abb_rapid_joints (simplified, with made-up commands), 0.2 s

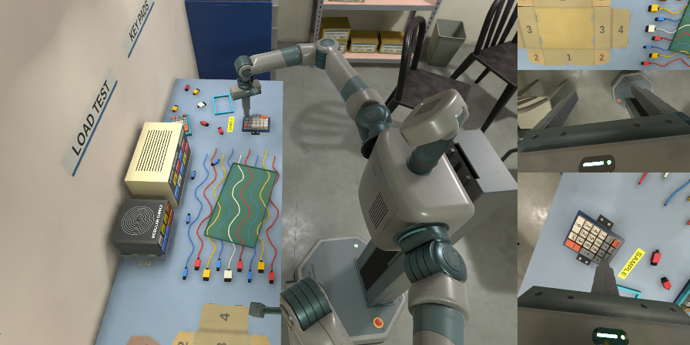R joints 65 85 -68 95 -93 86 85, 473 -637 46, 1 -1 -100, 97 26 1, 0. L joints 114 64 -85 125 -65 106 -115, 427 340 272, 0 0 -100, 0 -100 0, 128. Torso joints 698. Base. Camera 512 476 1119, -5 -58 -81, -100 10 -1
T_ROB_R: MoveAbsJ [65.1,85.2,-68.3,95.1,-92.5,86.5,84.6], v10, fine, tool0;
T_ROB_R: g_MoveTo 0.0;
T_ROB_L: MoveAbsJ [114.5,64.3,-84.9,124.9,-65.0,105.7,-115.3], v10, fine, tool0;
T_ROB_L: g_MoveTo 128.0;
Set_torso [698.4];
Set_base [0.0,0.0,0.0];

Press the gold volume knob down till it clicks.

T_ROB_R: MoveAbsJ [65.0,84.8,-68.4,94.6,-92.2,87.0,84.2], v30, fine, tool0;
T_ROB_L: MoveAbsJ [114.7,63.8,-84.8,124.5,-64.7,106.0,-115.2], v10, fine, tool0;
Set_torso [696.4];
Set_base [0.1,-0.1,0.0];
